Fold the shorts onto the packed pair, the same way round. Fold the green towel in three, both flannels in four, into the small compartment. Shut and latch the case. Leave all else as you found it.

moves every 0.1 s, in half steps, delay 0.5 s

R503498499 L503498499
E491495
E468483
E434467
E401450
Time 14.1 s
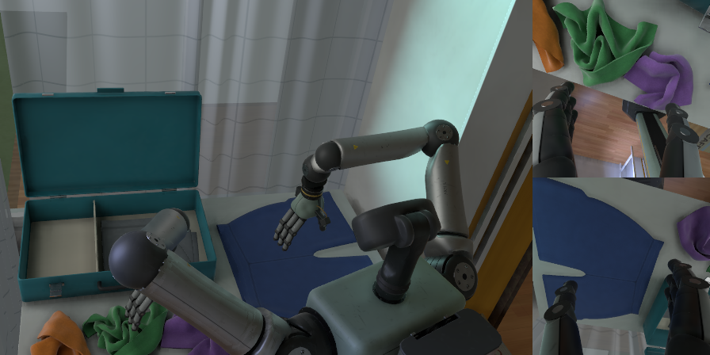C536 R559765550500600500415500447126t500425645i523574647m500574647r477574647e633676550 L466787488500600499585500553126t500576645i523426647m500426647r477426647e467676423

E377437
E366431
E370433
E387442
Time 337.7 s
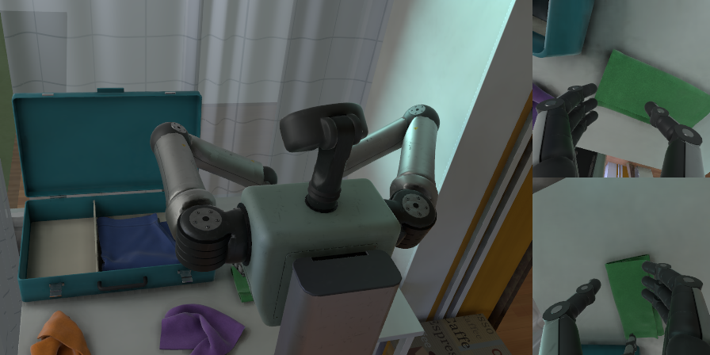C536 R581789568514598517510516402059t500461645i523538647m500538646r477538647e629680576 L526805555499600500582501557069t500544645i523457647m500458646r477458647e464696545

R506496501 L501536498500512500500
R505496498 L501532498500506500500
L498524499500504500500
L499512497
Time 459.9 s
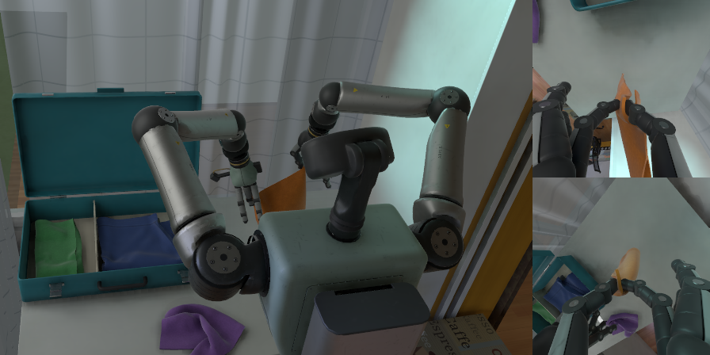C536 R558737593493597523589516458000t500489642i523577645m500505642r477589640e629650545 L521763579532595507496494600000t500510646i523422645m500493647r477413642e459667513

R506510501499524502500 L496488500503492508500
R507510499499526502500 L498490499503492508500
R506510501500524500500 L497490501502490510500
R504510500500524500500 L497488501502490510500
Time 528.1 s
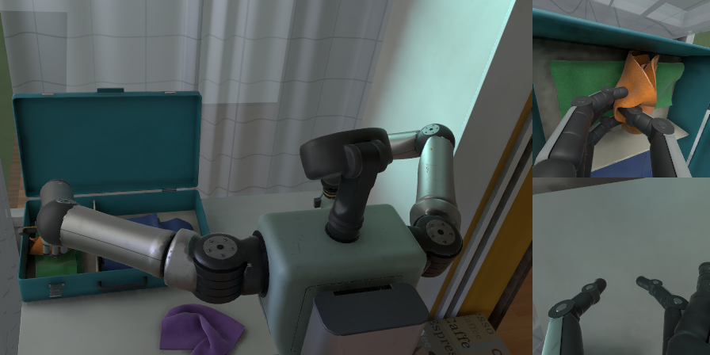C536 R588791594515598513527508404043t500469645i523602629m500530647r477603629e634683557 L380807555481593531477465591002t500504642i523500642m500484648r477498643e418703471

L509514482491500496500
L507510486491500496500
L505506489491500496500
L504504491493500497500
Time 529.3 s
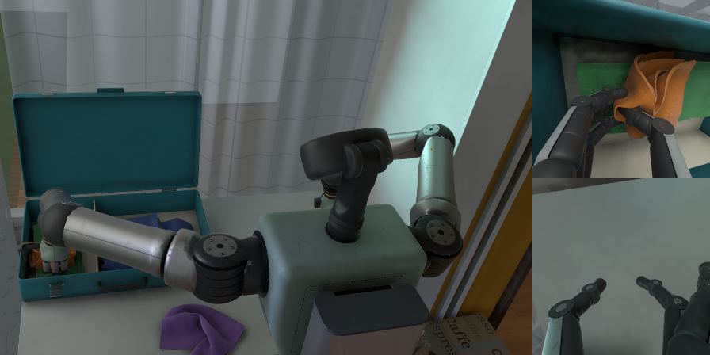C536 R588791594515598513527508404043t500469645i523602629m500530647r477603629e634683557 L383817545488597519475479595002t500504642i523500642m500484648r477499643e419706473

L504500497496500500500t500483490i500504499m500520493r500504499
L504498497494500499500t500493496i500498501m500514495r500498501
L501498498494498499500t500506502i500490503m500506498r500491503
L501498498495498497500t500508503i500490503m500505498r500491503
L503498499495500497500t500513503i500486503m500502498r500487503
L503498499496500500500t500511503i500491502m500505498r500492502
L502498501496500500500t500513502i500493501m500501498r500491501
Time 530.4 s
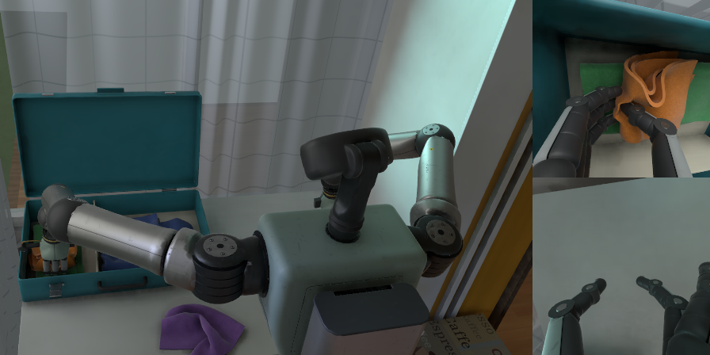C536 R588791594515598513527509404043t500469645i523602629m500530647r477603629e634683557 L383817545490599514474484595006t500509643i523490646m500485647r477490646e421706477

L503496499494500499500i500497500r500498500
L503496499494500499500t500508500i500494500m500494500r500495500
L503498499494500499500t500505500i500497500m500496500r500497500
L503498499t500507499i500494500m500494500r500494500
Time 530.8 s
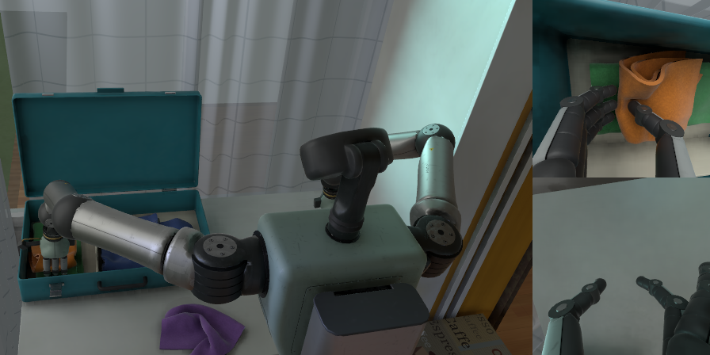C536 R588791594515598513527508404043t500469645i523602629m500530647r477603629e634683557 L383817545490599510474488596016t500520645i523485647m500486646r477484647e423707481

L501498498496500498500t500505500i500497500m500496500r500496500
L504498497495500497500t500507500i500494500m500494500r500494500
L503498499494500499500t500505500i500496500m500496500
L503496499494500499500t500507500i500494500m500494500r500494500
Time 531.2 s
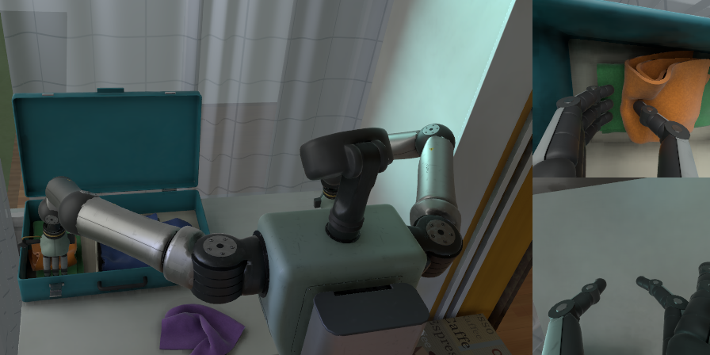C536 R588791594515598513527508404043t500469645i523602629m500530647r477603629e634683557 L383816545491599505474492596030t500528646i523480647m500480647r477480647e425708485

L503496499494500499500
hold
Lt500503500
L504498497t500501500
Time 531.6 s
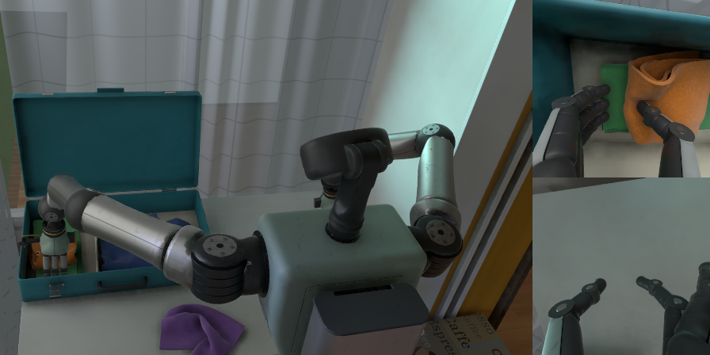C536 R588791594515598513527509404043t500469645i523602629m500530647r477603629e634683557 L383816545493600502474496597040t500532645i523475647m500475647r477475647e428709489

L504496497t500502500i500498500m500498500r500498500
L504490497
L504482497i500498500
L504472497502500501500t500501501
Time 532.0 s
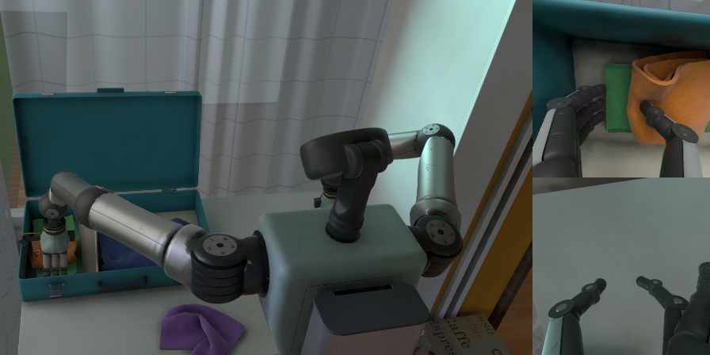C536 R588791595515598513527508404043t500469645i523602629m500530647r477603629e634683557 L383816546493600498474500597050t500537645i523470647m500469647r477470647e431710493

L504466495503500504500t500500501
L505462494503500504500t500497501
L505460494504500502500t500497500
L504460495503500504500t500497500
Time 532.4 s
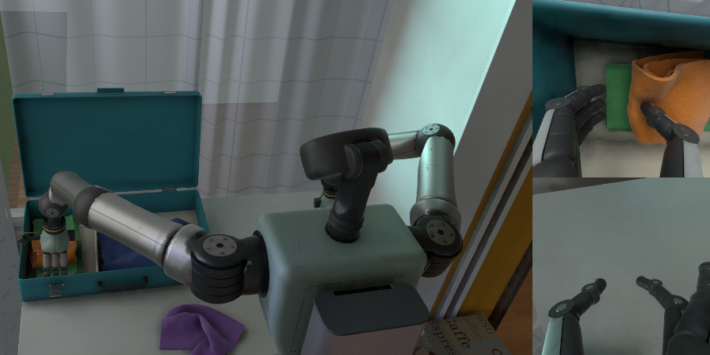C536 R588791594515598513527508404043t500469645i523602629m500530647r477603629e634683557 L383815545493600498474500597052t500538644i523468647m500468647r477468647e430710493

L506462496502500505500
L506462496504500506500
L505462494504500506500
L507462494504500506500
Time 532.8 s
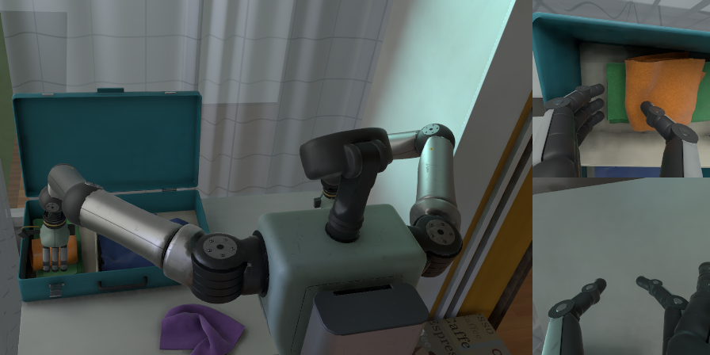C536 R588791594515598513527508404043t500469645i523602629m500530647r477603629e634683557 L383808545491600500474497597052t500537645i523467647m500467647r477468647e426704488

L509462495
L508466493503500504500
L507470494502500505500
L505476494502500505500
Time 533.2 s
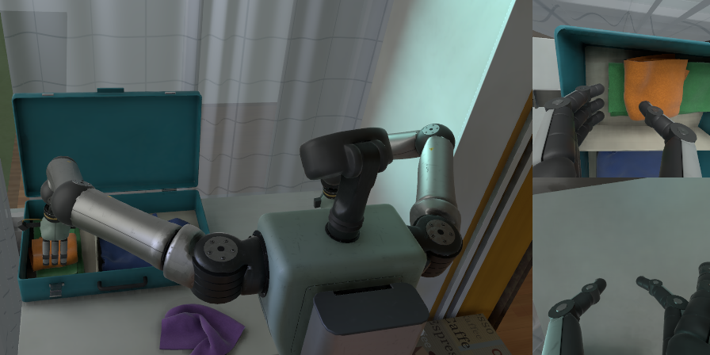C536 R588791595515598513527508404043t500469645i523602629m500530647r477603629e634683557 L384800545487599503474494596050t500535645i523467647m500467647r477468647e423698482

L504482495
L504488497
hold
hold
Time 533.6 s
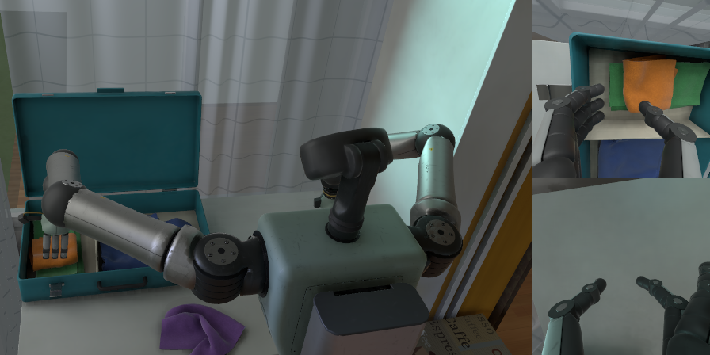C536 R588791594515598513527508404043t500469645i523602629m500530647r477603629e634683557 L385793544484599505475491596050t500535645i523467647m500467647r477468647e420694476

hold
Li500499500r500499500
Lt500506502i500490501m500494502r500489501
Lt500519504i500470501m500481503r500470501
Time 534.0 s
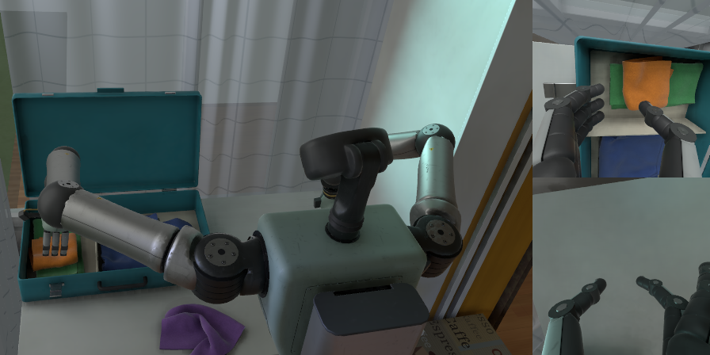C536 R588791594515598513527508404043t500469645i523602629m500530647r477603629e634683557 L385790543482598506475490596050t500535645i523467647m500467647r477468647e419693473

Lt500533502i500446493m500468502r500446492
Lt500532499i500446486m500466498r500447486
Lt500526496i500465486m500475497r500464486
Li500485491m500487497r500482490
Li500488491r500490493
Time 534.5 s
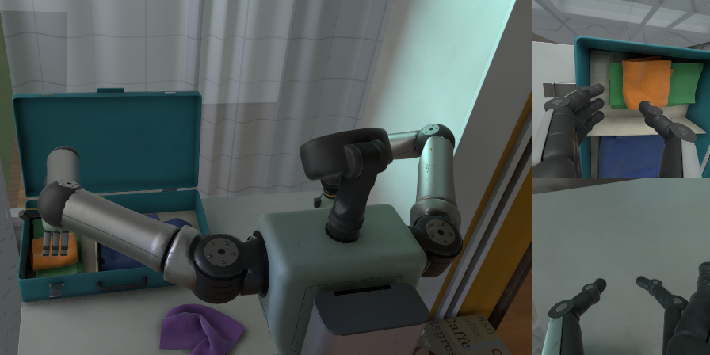C536 R588791594515598513527508404043t500469645i523602629m500530647r477603629e634683557 L385790543482598506475490596051t500535645i523467647m500467647r477467647e419693473

Lr500492494
Lt500500499m500501499
L504496495t500496500m500505500
L507494494t500492500m500508500
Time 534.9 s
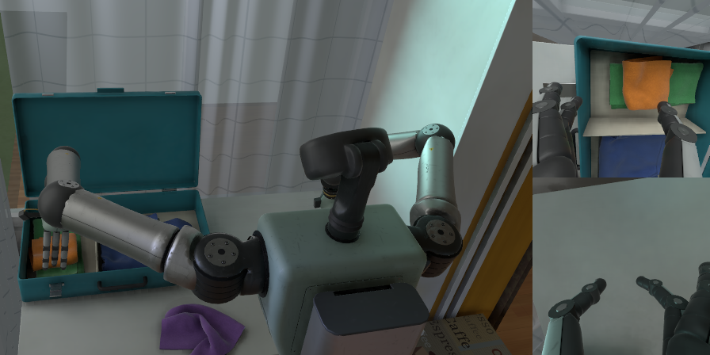C536 R588791594515598513527508404043t500469645i523602629m500530647r477603629e634683557 L385790543482598506475490596113t500565648i523413641m500434649r477414640e419693473

L510492494t500490500m500510500
L513492495t500490499m500511499
L517490492t500491499m500510499
L520488490t500493499m500510499
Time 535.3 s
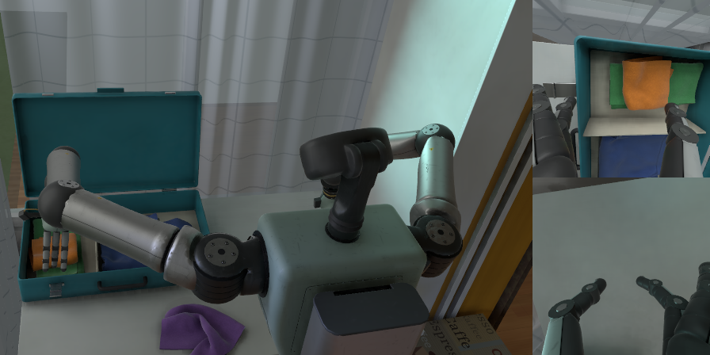C536 R588791594515598513527508404043t500469645i523602629m500530647r477603629e634683557 L385790543482598506475490596126t500575645i523398630m500427647r477398630e419693473

L529484485t500494500m500510500
L540480481501502498500t500494500m500511500
L547476476t500493500m500512501
L552476474500502500500t500492500m500512500
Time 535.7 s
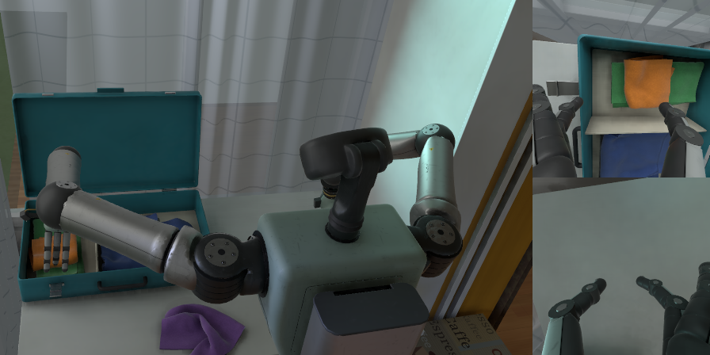C536 R588791594515598513527508404043t500469645i523602629m500530647r477603629e634683557 L386790542482598506475490596109t500565646i523398630m500438647r477398629e419692472

L557480472500502500500t500491500m500512500
L561482469t500491500m500512500
L562486467499502497500t500491500m500512500e497494479
L564490468499504497500t500491500m500512500
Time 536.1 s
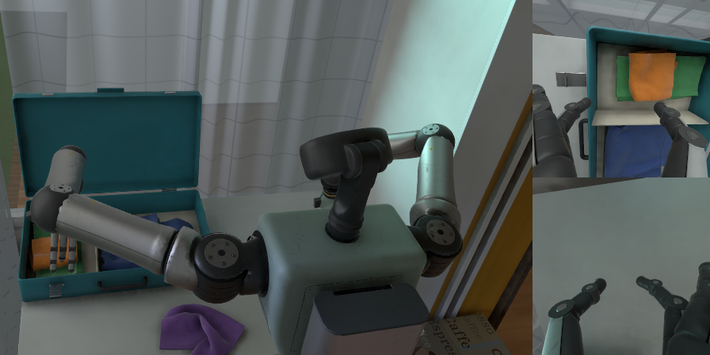C536 R588791594515598513527508404043t500469645i523602629m500530647r477603629e634683557 L392787540483598506475490596090t500557645i523398630m500450646r477398629e417691467

L564496468499504497500t500491500m500505500
L566500467498504495500t500491500m500505500
L566504467t500490500
L565508469498502495500t500489500
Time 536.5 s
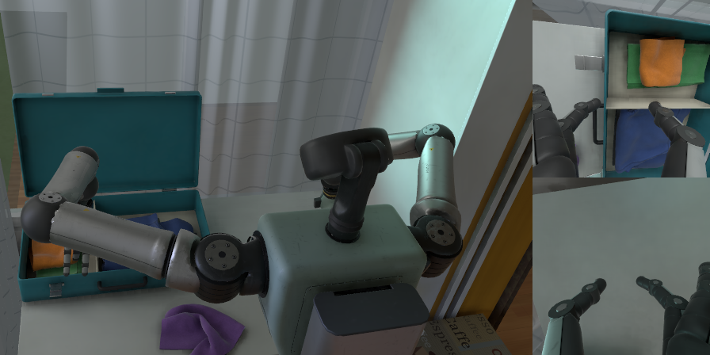C536 R588791594515598513527508404043t500469645i523602629m500530647r477603629e634683557 L404783534483598507477489597067t500549645i523398630m500464647r477398629e416690459

L565512469498504495500m500501500
L566514467498504495500t500493498i500501501m500512497r500501501
L566514467501504494500t500498500i500500499m500501500r500500499
L566516467501504494500t500497500m500499500
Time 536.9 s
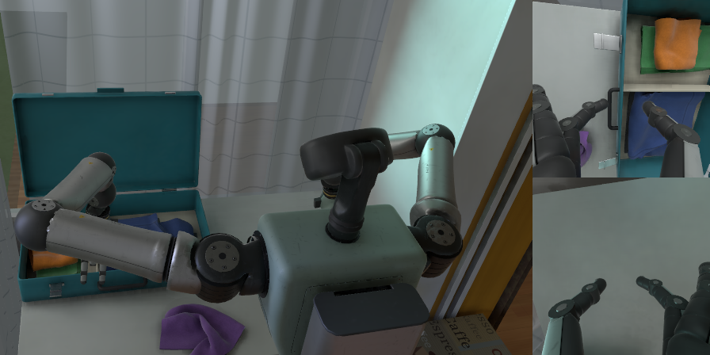C536 R588791594515598513527508404043t500469645i523602629m500530647r477603629e634683557 L416782528485599507479490597050t500541645i523398630m500473647r477398629e415691453

L562518467500502496500t500497500
L563520465498502495500t500497500i500496496r500496496e502500510
L559522464498504495500i500496496r500496496e502500510
L558520465498504495500i500496496r500496496
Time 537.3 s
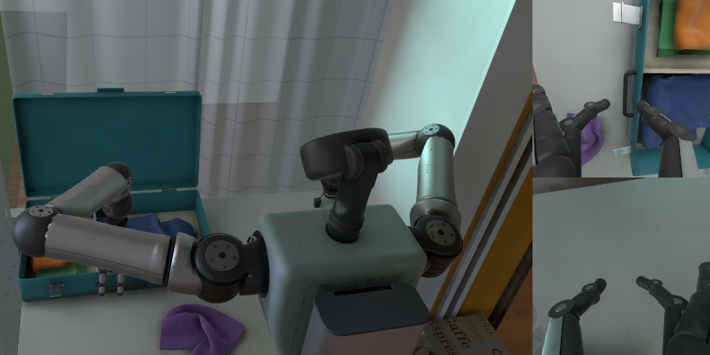C536 R588791594515598513527508404043t500469645i523602629m500530647r477603629e634683557 L431785520488599506481492598035t500530645i523398630m500477646r477398629e414692451

L558522461496504494500i500496496r500496496
L559524459495504496500i500496496r500496496
L558528457495506496500i500496496r500496496
L559532455495506496500
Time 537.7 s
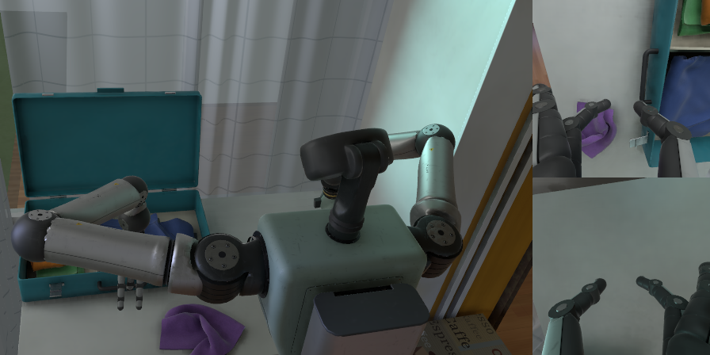C536 R588791594515598513527508404043t500469645i523602629m500530647r477603629e634683557 L445789513492600506483493598032t500527645i523401633m500477646r477401632e414693450

L555534457495504496500
L548536463495504497500
L537538469495504497500i500496496r500496496
L525538479497504496500
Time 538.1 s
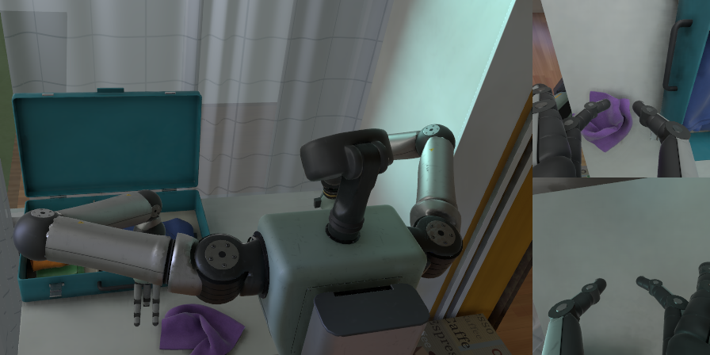C536 R588791594515598513527509404043t500469645i523602629m500530647r477603629e634683557 L457794505496600504485496599032t500526645i523401633m500476646r477401632e414695452

L518536486499502497500e502526510
L510530489r500496496
L506524492i500496496
L504518497500500500500
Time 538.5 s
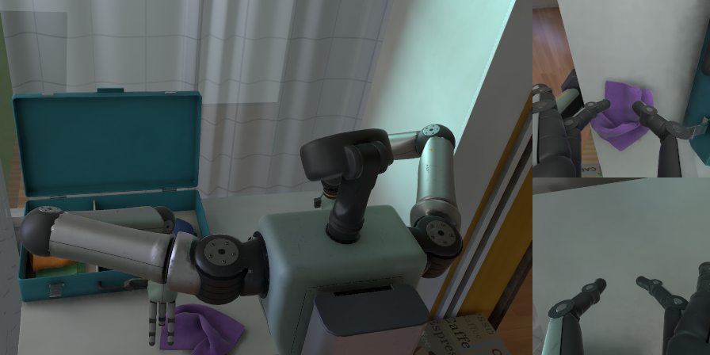C536 R588791594515598513527509404043t500469645i523602629m500530647r477603629e634683557 L469802496499600500489500599032t500526645i523402633m500476646r477401633e415698459

L503512499r500496496
L503508499
L502506496i500496496
L502506496i500494494
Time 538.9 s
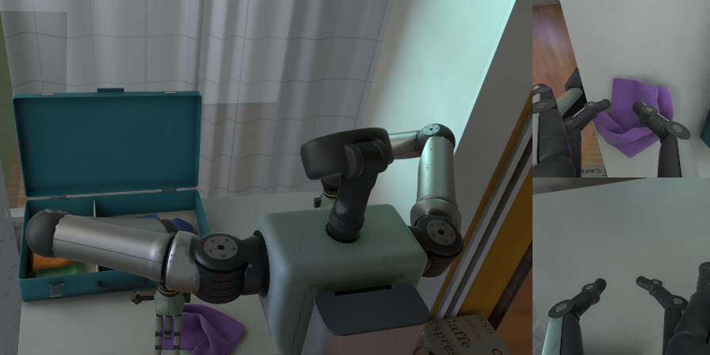C536 R588791595514598513527509404043t500469645i523602629m500530647r477603629e634683557 L472810493500600498491502600032t500526645i523402633m500476646r477402633e416703462

Lr500496496
hold
Li500496496
Lr500493494
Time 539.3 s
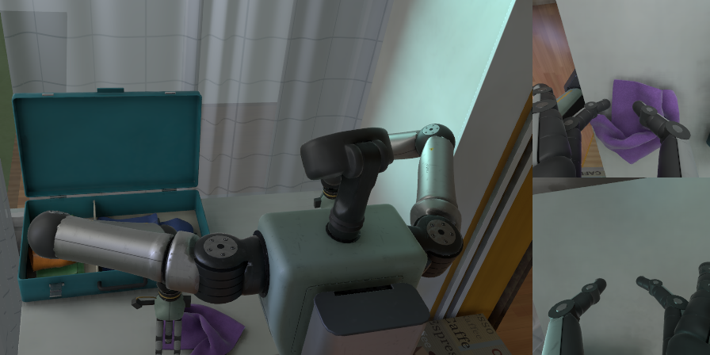C536 R588791594514598513527508404043t500469645i523602629m500530647r477603629e634683557 L473813492500600498491502600032t500526645i523402633m500476646r477402633e416704463

hold
Lr500496496
hold
L500500500i500496496
Lr500496497
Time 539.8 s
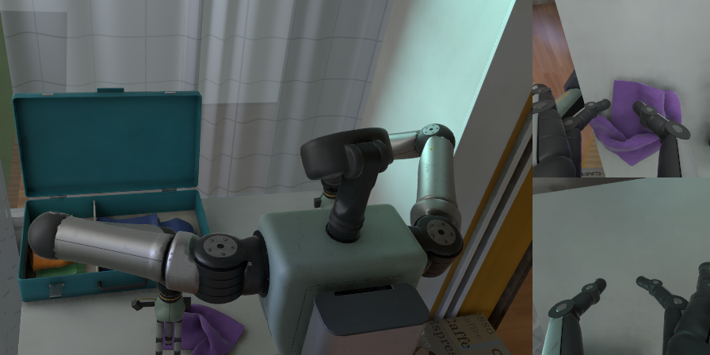C536 R588791594514598513527508404043t500469645i523602629m500530647r477603629e634683557 L473814492500600498491502600032t500526645i523401632m500476646r477402633e416705463

Lr500496496
L501498498
Li500496496r500497497
L501502498t500499500m500502500r500497498
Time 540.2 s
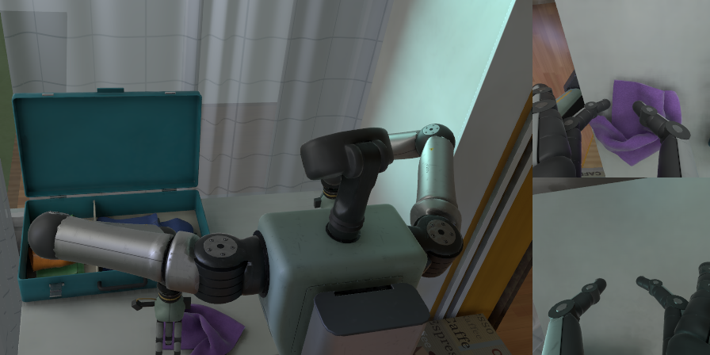C536 R588791594514598513527508404043t500469645i523602629m500530647r477603629e634683557 L473814492500600498491502600032t500526645i523402633m500476646r477399631e416705463

L501506498t500495499i500497497m500507498r500498498
L499512497t500499500i500496496m500502500r500497497
L498520499i500495496m500499500
L500524500m500497501
L501524498
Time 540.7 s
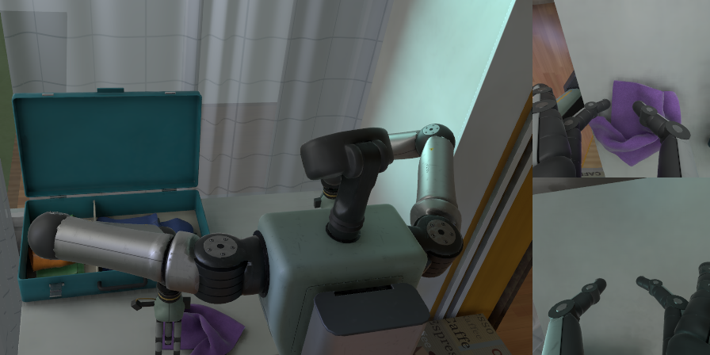C536 R588791594514598513527508404043t500469645i523602629m500530647r477603629e634683557 L473814492500600498491502600032t500526645i523402633m500476646r477401632e416705463

L501522498
L501520498
L503516499e502516501
L503512499e502518496
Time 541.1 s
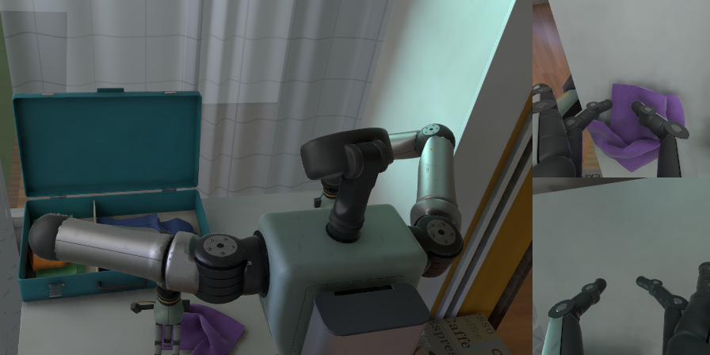C536 R588791594514598513527508404043t500469645i523602629m500530647r477603629e634683557 L472818492500600498491502600028t500524645i523401633m500479646r477398629e417706463

L501508498
hold
Lt500501501
hold
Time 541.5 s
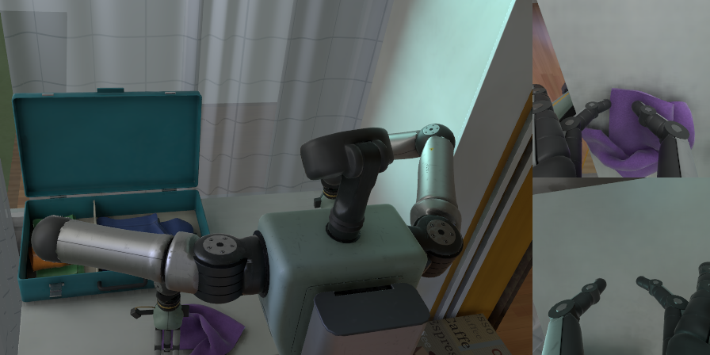C536 R588791594514598513527508404043t500469645i523602629m500530647r477603629e634683557 L472823492500600498491502600029t500524645i523398630m500478646r477397629e417709464

Lm500499500
Lt500502501
hold
L500502496m500499501
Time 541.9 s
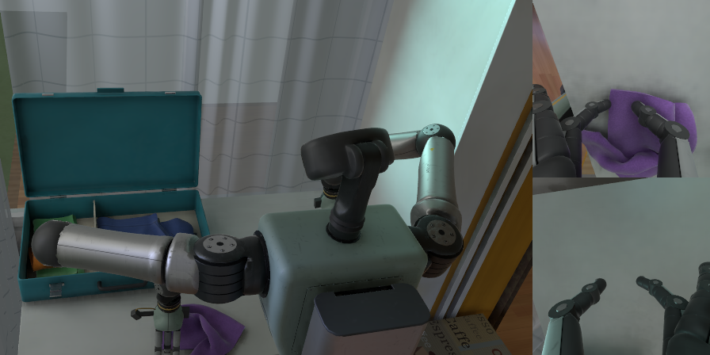C536 R588791594514598513527509404043t500469645i523602629m500530647r477603629e634683557 L472824493500600499491501600028t500524644i523398630m500478646r477397629e417711463

hold
L501502498t500502501
hold
Lt500503502m500501500
hold
Lt500499500m500504499
L501502498t500494498i500501501m500511497r500503503
Lt500488496i500504503m500519493r500506505
Lt500484494i500507505m500523490
Lt500481493i500507506m500525488r500506505
Lt500487495i500506505m500514494r500506505
Lt500493498i500507504m500507498r500507505
L501500498t500496500i500507505m500503501r500507505
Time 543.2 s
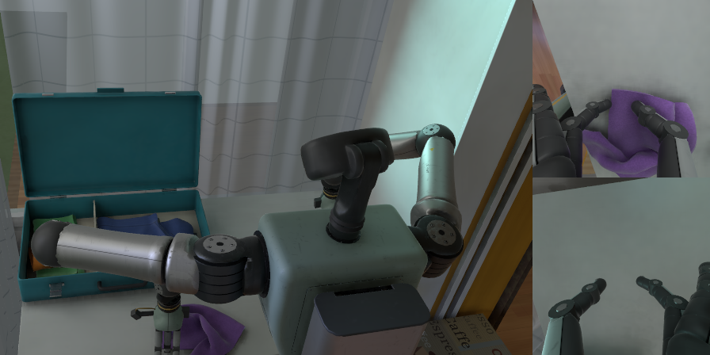C536 R588791594514598513527509404043t500469645i523602629m500530647r477603629e634683557 L472824493500600499491501600028t500524645i523398630m500478647r477397629e417711463

L501502498t500498501m500500502r500506504
Lt500499501i500507504m500498502r500506504
L501502498i500501501m500498502r500503502
Lt500500501i500497498m500498502r500499499
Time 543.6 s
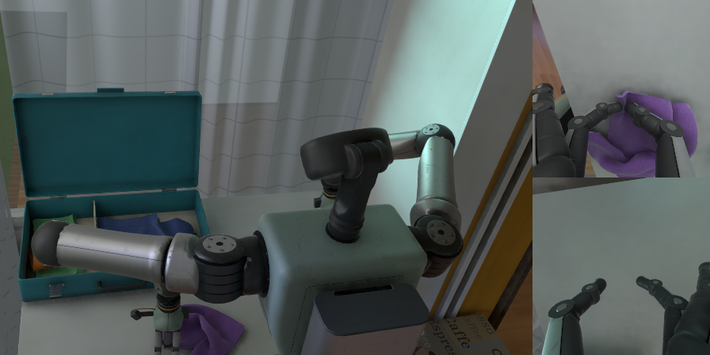C536 R588791594514598513527508404043t500469645i523602629m500530647r477603629e634683557 L472824492500600498491502600001t500513642i523405636m500495641r477404635e417711463

Lt500501501i500494496m500498501r500496497
Lt500503501i500492494m500496501r500492494
Lt500504501i500491493m500494501r500489492
Lt500505502i500484487m500494502r500488491
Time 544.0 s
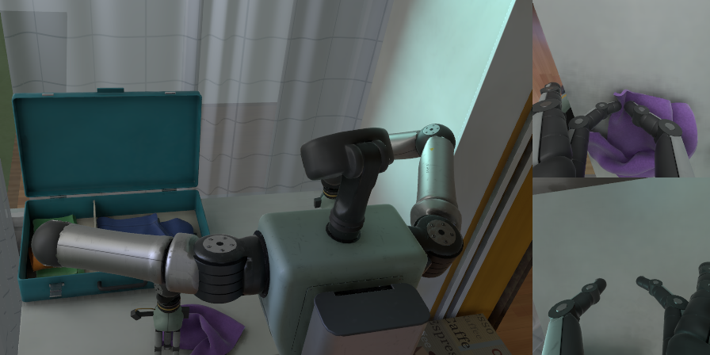C536 R588791594514598513527509404043t500469645i523602629m500530647r477603629e634683557 L472824492500600499491501600003t500513643i523413641m500493643r477412640e417711463

Lt500503502i500487489m500497501r500491493
L501502498t500504502i500491493m500500501
Lt500499500i500497497m500506498r500500499
L501502498t500496499i500502502m500511496r500504503
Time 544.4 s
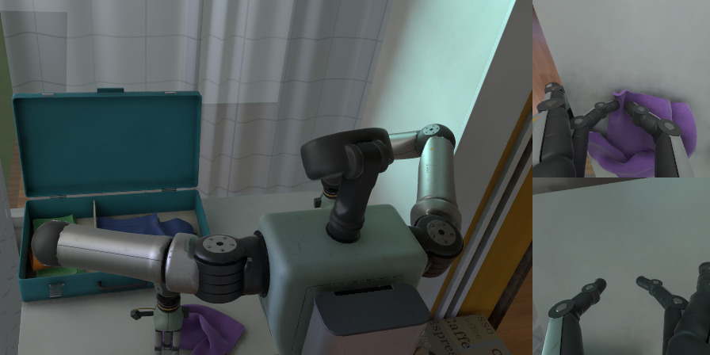C536 R588791594514598513527508404043t500469645i523602629m500530647r477603629e634683557 L472824493500600499491501600005t500513643i523412640m500490645r477410639e417711463

Lt500489496i500505504m500521490r500506505
Lt500481491i500506505m500529483r500506505
Lt500477488i500506505m500533478r500506505
Li500506505m500533478r500507505
